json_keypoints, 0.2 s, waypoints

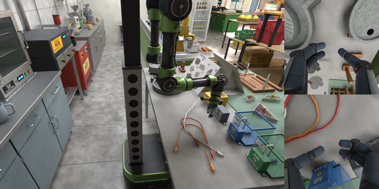R 370 -237 86, -3 4 -100, 45 89 2, 30, tips 0 -24 130, 12 23 131, -12 23 131. L 263 546 192, 0 0 -100, 0 100 0, 29, tips 0 24 145, 12 -22 147, -12 -22 147. Base. Camera -149 -1034 764, 8 85 -52, 99 -10 -1
{"right": {"points": [373.7, -241.7, 205.8, 359.0, -259.2, 85.4, 381.7, -214.7, 86.5], "thumb": [0.0, -24.2, 129.9], "index": [11.5, 23.1, 131.0], "middle": [-11.5, 22.7, 130.6]}, "left": {"points": [263.1, 546.2, 311.7, 263.0, 570.3, 191.7, 263.0, 521.3, 191.8], "thumb": [0.0, 23.8, 145.3], "index": [11.5, -22.4, 146.8], "middle": [-11.5, -22.4, 146.8]}, "base": [0.0, 0.0, 0.000]}

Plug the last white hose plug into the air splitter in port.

{"right": {"points": [360.3, -324.7, 204.4, 340.5, -340.2, 84.4, 370.9, -300.7, 84.6], "thumb": [0.0, -24.2, 130.0], "index": [11.5, 23.2, 130.7], "middle": [-11.5, 22.9, 130.8]}, "left": {"points": [263.3, 546.3, 311.6, 263.2, 570.6, 191.6, 263.2, 521.4, 191.7], "thumb": [0.0, 24.0, 145.4], "index": [11.5, -22.1, 146.9], "middle": [-11.5, -22.1, 146.9]}, "base": [0.1, 0.0, 0.000]}
